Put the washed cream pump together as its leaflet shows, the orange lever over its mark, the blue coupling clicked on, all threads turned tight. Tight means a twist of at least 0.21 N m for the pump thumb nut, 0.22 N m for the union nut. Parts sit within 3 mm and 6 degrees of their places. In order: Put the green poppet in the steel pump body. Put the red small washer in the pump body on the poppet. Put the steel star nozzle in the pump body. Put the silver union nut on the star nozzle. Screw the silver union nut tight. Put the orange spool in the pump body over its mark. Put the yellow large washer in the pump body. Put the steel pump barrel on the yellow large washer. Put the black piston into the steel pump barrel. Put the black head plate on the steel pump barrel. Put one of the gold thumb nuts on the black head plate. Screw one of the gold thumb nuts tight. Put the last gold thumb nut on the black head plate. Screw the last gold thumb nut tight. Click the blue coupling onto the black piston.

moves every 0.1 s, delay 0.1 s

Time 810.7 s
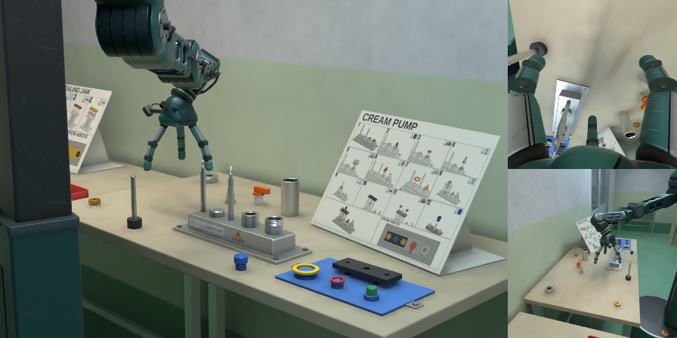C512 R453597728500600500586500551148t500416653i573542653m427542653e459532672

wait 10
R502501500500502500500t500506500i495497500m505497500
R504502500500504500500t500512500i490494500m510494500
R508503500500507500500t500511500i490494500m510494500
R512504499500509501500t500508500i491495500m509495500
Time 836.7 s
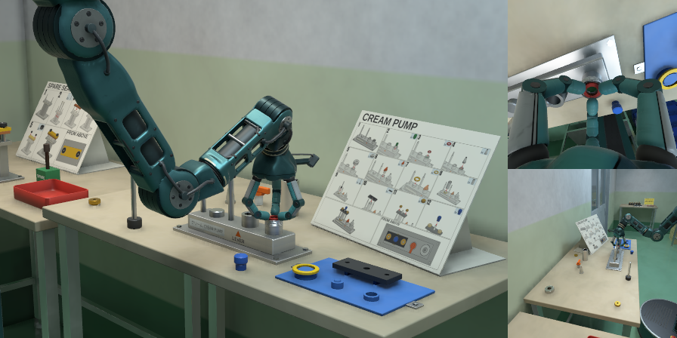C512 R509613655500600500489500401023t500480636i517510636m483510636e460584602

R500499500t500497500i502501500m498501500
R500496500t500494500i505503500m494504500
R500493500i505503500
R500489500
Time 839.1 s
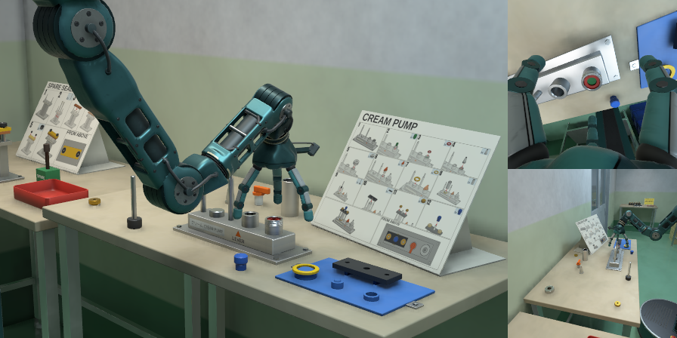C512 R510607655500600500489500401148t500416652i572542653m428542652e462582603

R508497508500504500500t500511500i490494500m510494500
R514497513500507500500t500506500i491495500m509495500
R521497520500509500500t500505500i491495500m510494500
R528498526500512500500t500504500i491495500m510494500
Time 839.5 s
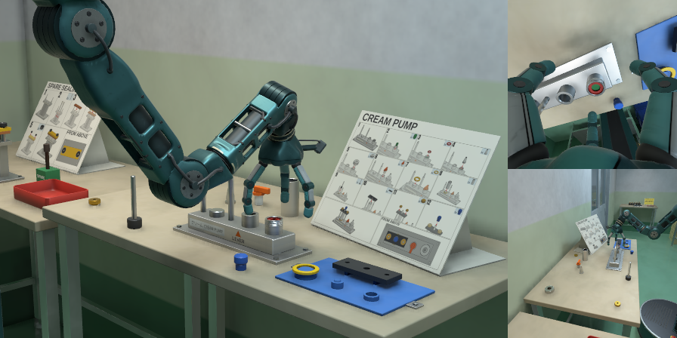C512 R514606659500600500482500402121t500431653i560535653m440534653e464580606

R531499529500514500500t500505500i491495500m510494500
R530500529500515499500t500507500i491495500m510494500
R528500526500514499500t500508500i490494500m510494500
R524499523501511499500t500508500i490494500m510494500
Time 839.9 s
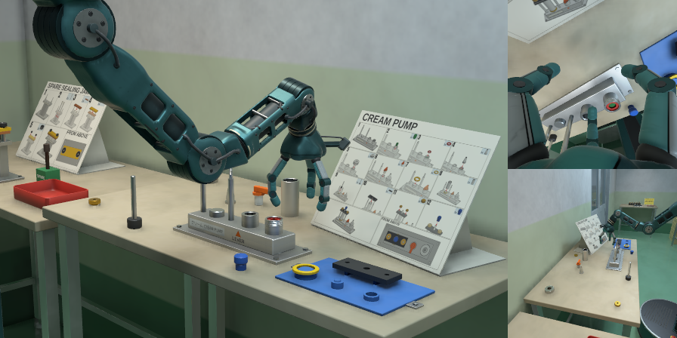C512 R526606671499600499462499407098t500438653i549528653m453527653e472571614

R520499519501509499500t500508500i490494500m510494500
R516501515501507499500t500508500i490494500m510494500
R511502510501505499500t500508500i489494500m511494500
R506504505500504499500t500511500i489494500m511494500
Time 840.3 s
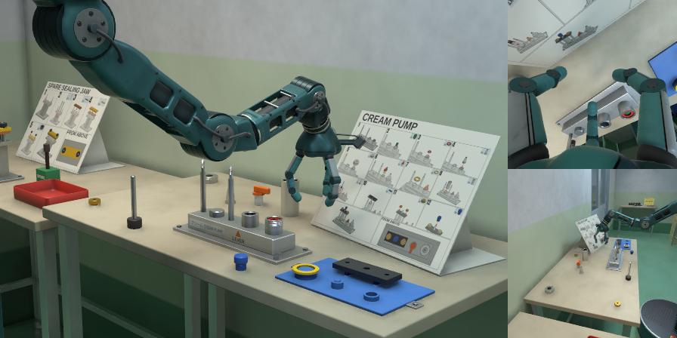C512 R534606679499600500451499413072t500449653i536521653m465520653e477562620

R503503502t500512500i490494500m505497500
R501501501t500512500i495497500m505497500
R500500500t500513500i496498500
Rt500502499i496498499m504498499
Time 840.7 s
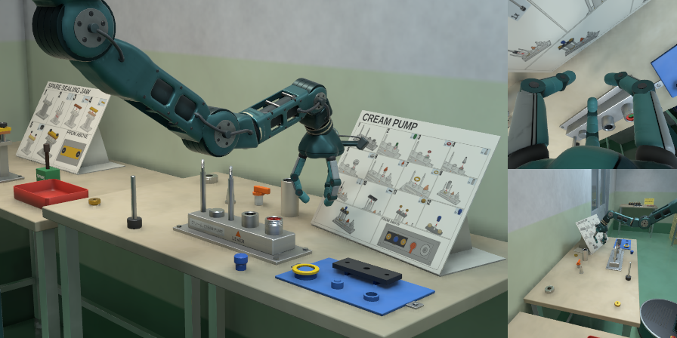C512 R536607680500600499449499414048t500463653i526515653m474515653e478560622

Rt500504498i492495497m508495497
Rt500502500i499500500m501500500 B500500504
Rt500505499i497499499m503498499 B500500514
Rt500506499i496498499m504498499 B500500529
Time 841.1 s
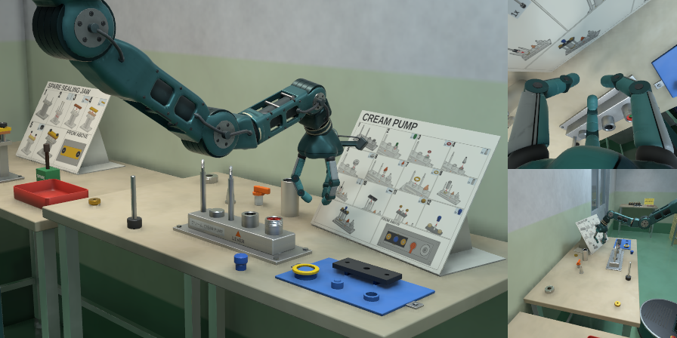C512 R535607681500600500450500414037t500469652i521512652m478512652e478560622

R499500501t500502501i503502501m497502501 B500500543
R498500502t500500501 B500500556
B500500566
R499500501 B500500572
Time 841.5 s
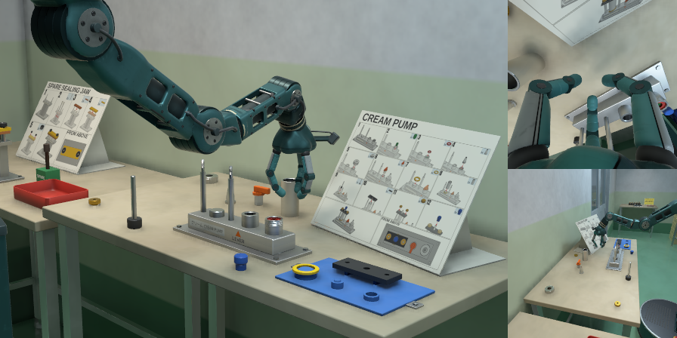C512 R518607697500600500462500408038t500472652i523513652m477513652e471560629

B500500575
B500500575
B501500572
B501500564
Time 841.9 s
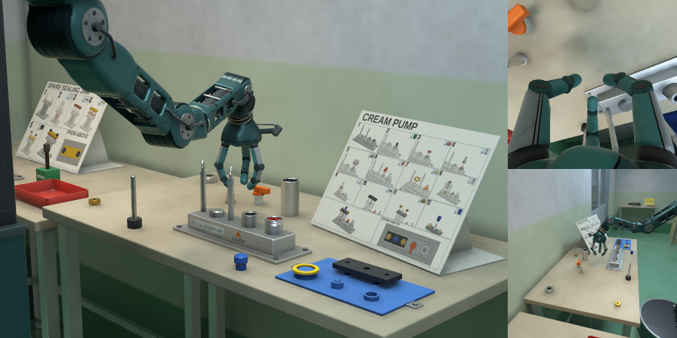C512 R487607718500600499483499402040t500472652i524514653m476514653e456560642

B500500555
B500500543
R501499499 B500500529
B501500513
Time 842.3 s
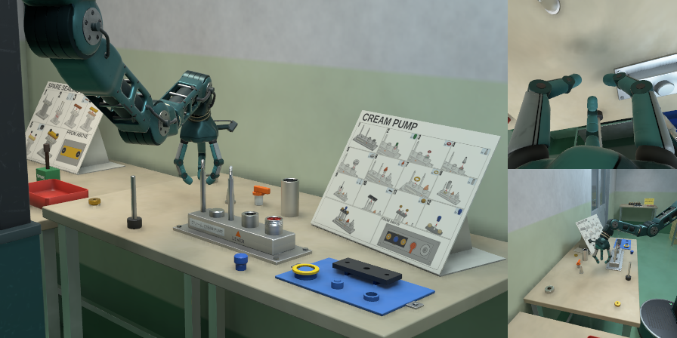C512 R464607728500600499498499400040t500472652i524514653m476514653e443560649

R503500499 B507500503
B521500499
B536500500
B548500502
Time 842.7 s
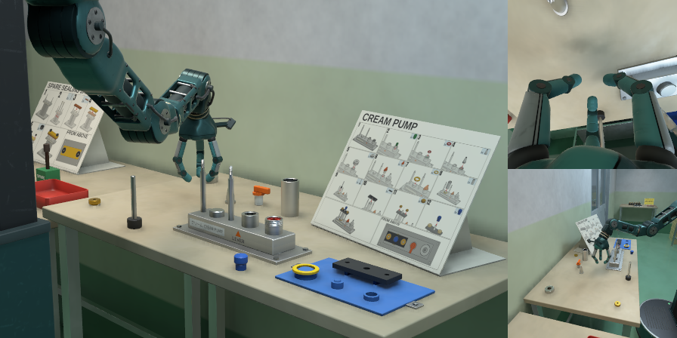C512 R466606732501600500498500400040t500472652i524514653m476514653e444560652

B555500503
B555500503
B548500502
B535500501
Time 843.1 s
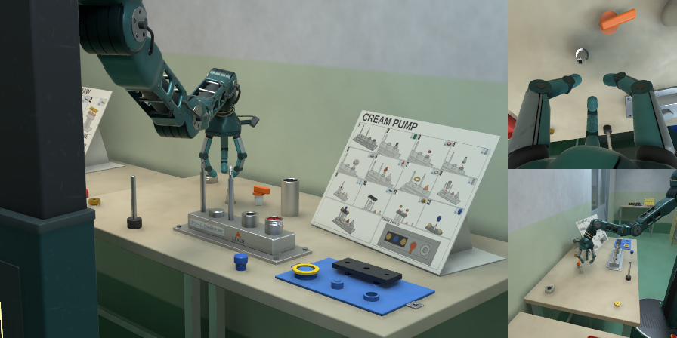C512 R481608751500600499499499400040t500472652i524514653m476514653e458560669

B519500501
hold
hold
hold
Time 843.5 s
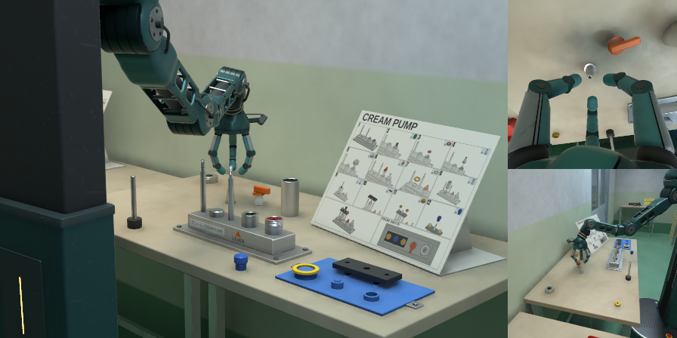C512 R484607756500600499499499400040t500472652i524514653m476514653e464560677

R500500500
hold
hold
hold
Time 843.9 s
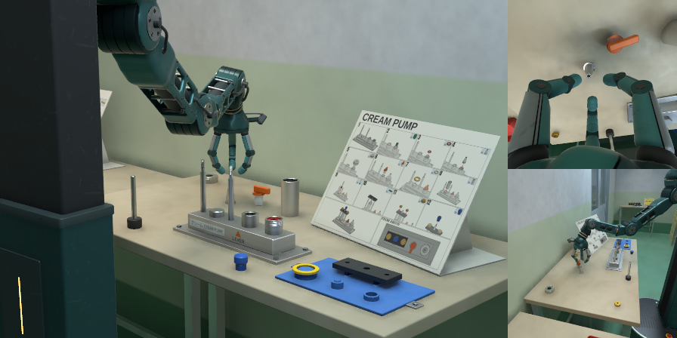C512 R485607756500600499499499400040t500472652i524514653m476514653e464560676

hold
R500501500500501500500
R502505501501502500500
R504509502501502500500
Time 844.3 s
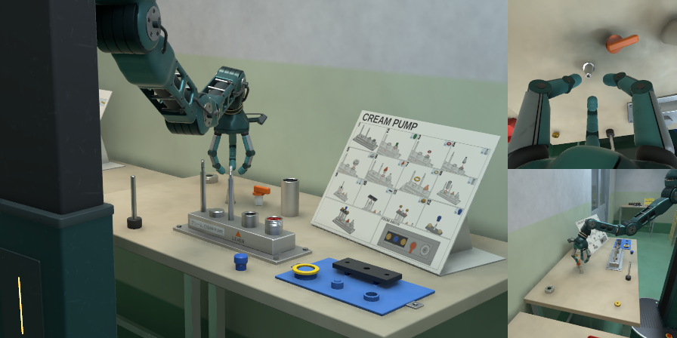C512 R485607756500600500498500400040t500472652i524514653m476514653e464560677

R504511502500502500500
R502508502
R501505501500500500500
R500503500
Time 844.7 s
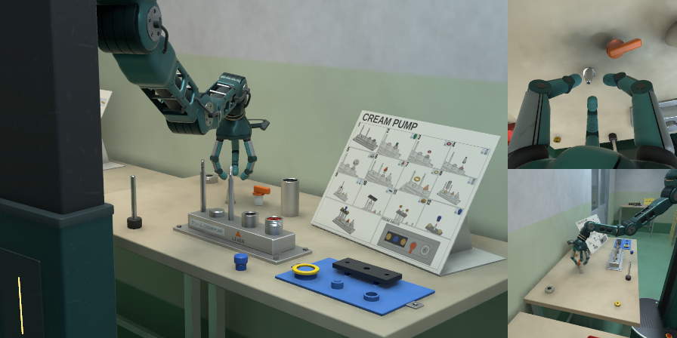C512 R486611757500600500496500400040t500472652i524514653m476514653e464560677

hold
hold
hold
hold
R494503501
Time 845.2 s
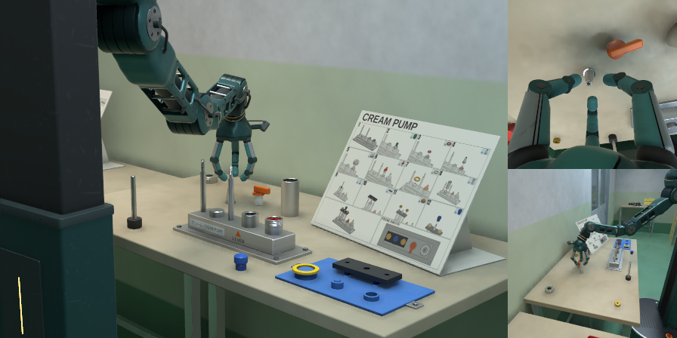C512 R486612757500600500496500400040t500472652i524514653m476514653e464560677

R489507502
R491510501
R497510501
R500514500
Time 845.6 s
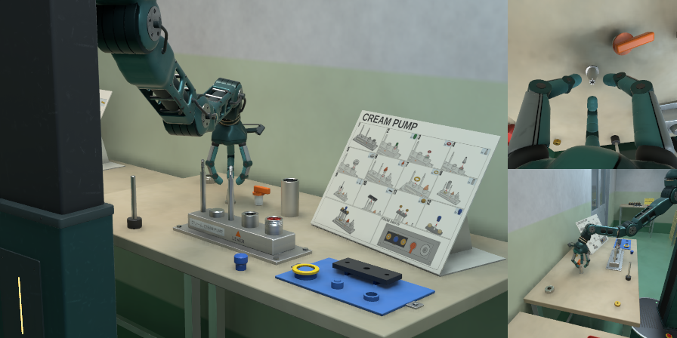C512 R483615757500600500496500400040t500472652i524514653m476514653e463561676

R500518500
R500521500
R500519500
R500514500
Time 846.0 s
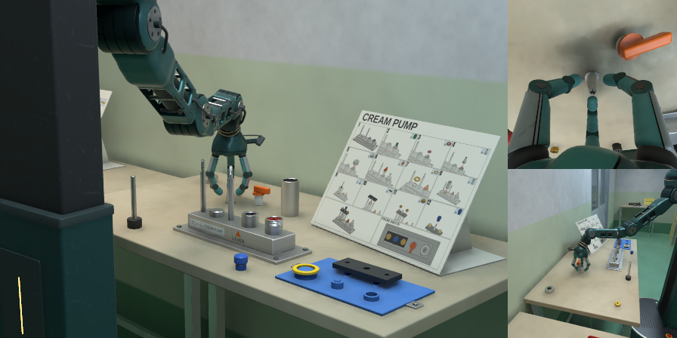C512 R483623757500600500496500400040t500472652i524514653m476514653e463560677

R500508500
R500504500
hold
hold
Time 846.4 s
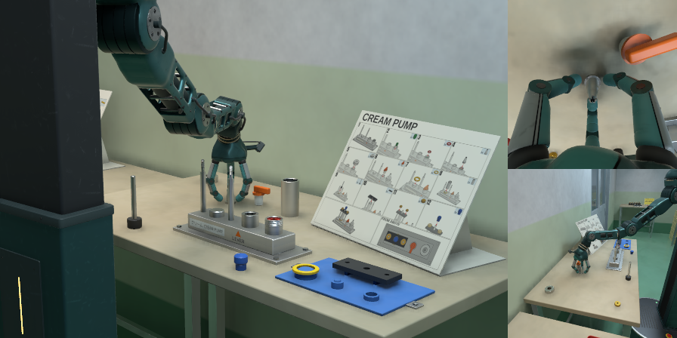C512 R483626757500600500496500400040t500472652i524514653m476514653e463560677

hold
Rt500505500i495497500m505497500
hold
Rt500505500i495497500m505497500
Rt500505500i495497500m505497500
Rt500504500i495497500m505497500
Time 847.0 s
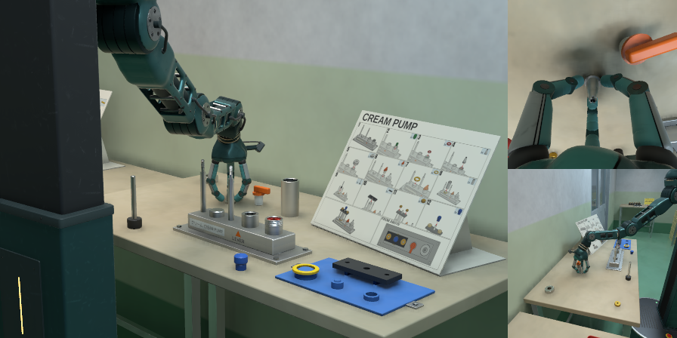C512 R483626757500600500496500400030t500477652i520512653m480512653e463560677

Rt500505500i495497500m505497500
Rt500504500i495497499m505497499
Rt500499500i499499499m505497499
Rt500502499i497498498m502499499
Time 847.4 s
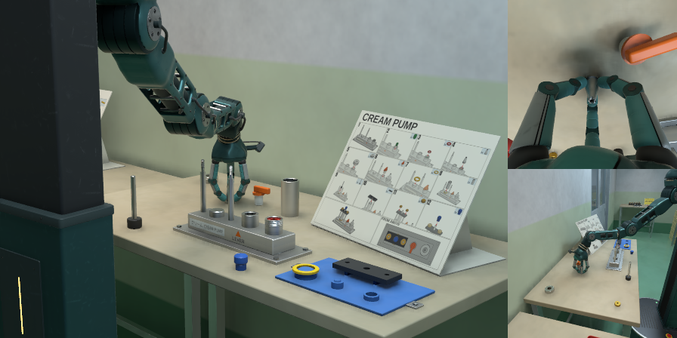C512 R483626757500600500496500400019t500481653i516509653m485509653e463560677

Rt500505498i493496497m506497497
Rt500508497i490494496m507496496
hold
R501497499
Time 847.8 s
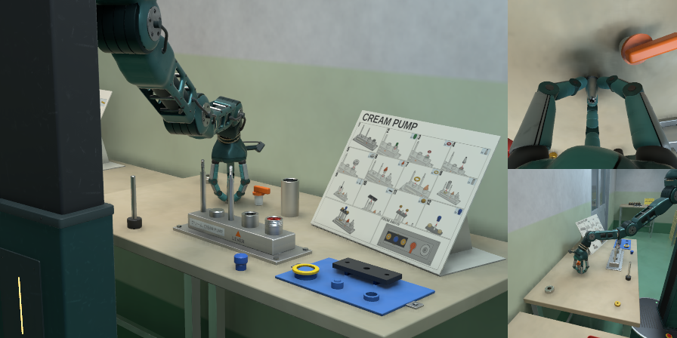C512 R483626757500600500496500400017t500482652i515509653m486508652e463560677

R501494498
R503491494
R506489486500501500500
R511486475500503500500
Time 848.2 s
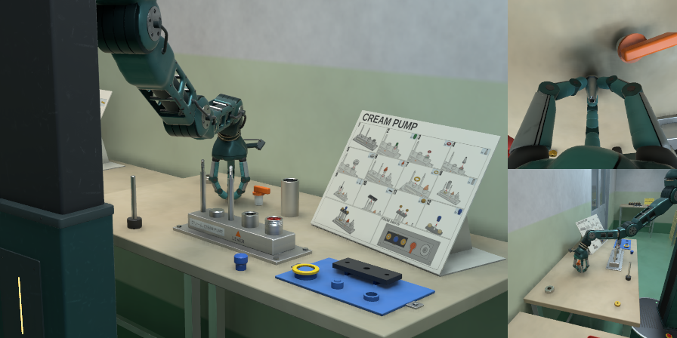C512 R483624756500600500496500400017t500482652i515508653m486508652e463562675

R515482465500504500500
R518481457499505500500t500508497i490493495m509495496
R520483453499506501500t500509496i489493494m510494495
R521486451499507501500i488492493
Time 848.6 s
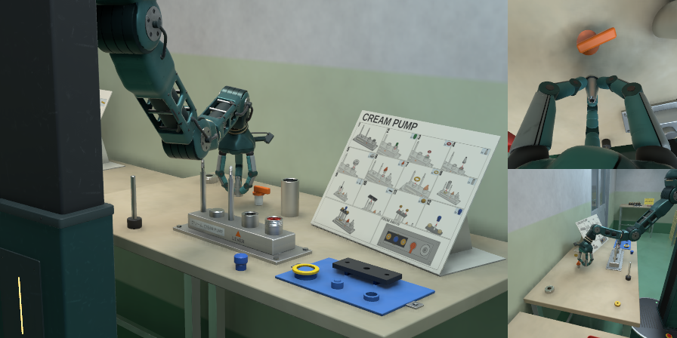C512 R489617743501600501491501400017t500482652i515508653m486508652e463573665

R521488449499508500500i488492493
R520489448499508500500i489492493
R518490448499508500500i489492494
R517491447499508500500
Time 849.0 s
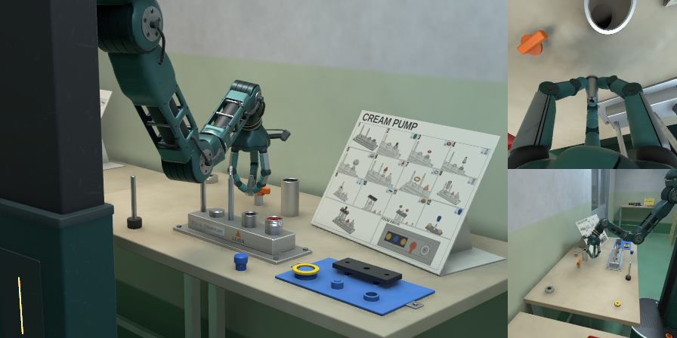C512 R498611722500600501480501402017t500482652i514508653m487508652e465581651

R517492447499509500500
R515492447499509501500
R513492447499509501500
R512491446499510500500
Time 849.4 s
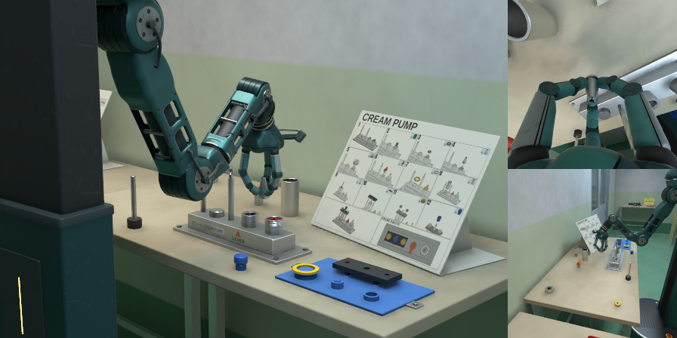C512 R505607699500600501468501405017t500482652i514508653m487508652e465587639

R510490445498510500500i489492494m510494495
R507489447498510500500i489492494
R506488450499510500500i489492494
R504490455499509500500i489492494
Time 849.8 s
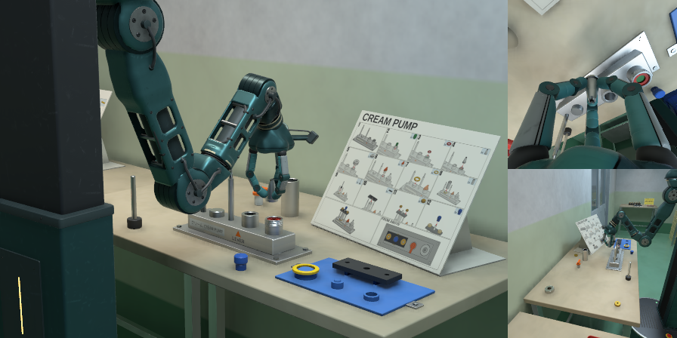C512 R509603677500600500455501411017t500482652i514508653m487508652e464590629

R502493461499508501500i489492494
R501497468499506501500i489492494
R500503476499505500500i489492494
R500507485499504500500t500506498i493494496m506495497
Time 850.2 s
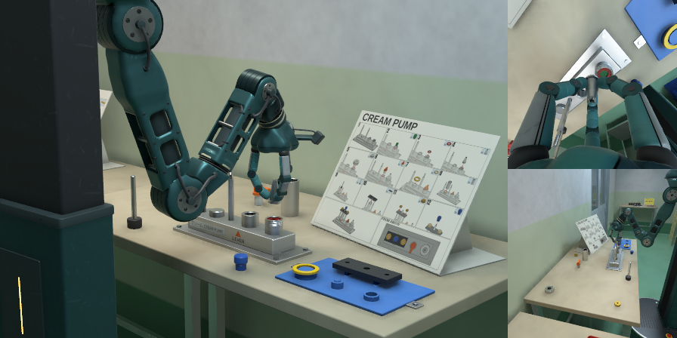C512 R510600660500600501445500417017t500482652i514508653m487508652e462592623

R500508493499503500500i493494496m506495497
R500506498t500506497i493494496m506495496
Ri493493496m506495496
Ri493493496m506495497
